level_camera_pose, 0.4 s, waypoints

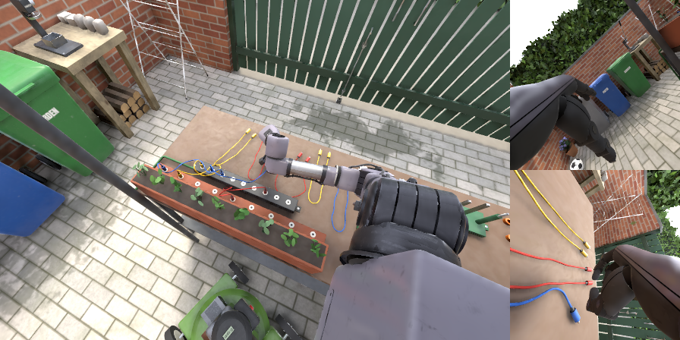R 73 710 545, 35 88 32, -56 -8 82, 6, tips 16 32 108, 22 61 110, 5 44 74, -11 40 66, -27 38 60. L -375 644 -237, -50 83 24, 66 54 -52, 96, tips 15 12 123, 26 -105 124, 5 -106 125, -16 -106 122, -40 -102 103. Base. Head -63 60. Camera 782, 0 87 50, 100 0 0
R518677386535588532444492582006t500500500i500500500m500500500r500500500l500500500 L406661191450583524566554448096t500500500i500500500m500500500r500500500l500500500 B500500500 E500500

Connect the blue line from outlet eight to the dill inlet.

R524685388542581541444488582006t500500501i500499499l500500499
